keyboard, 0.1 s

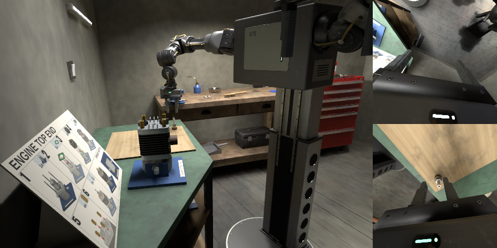R -92 290 1200, 1 100 0, -98 1 18, 40. L 210 -2 357, 0 100 0, 51 0 -86, 110. Base. Camera 425, -1 30 95, 100 4 0

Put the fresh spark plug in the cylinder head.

R> d1 f7 w10 q4
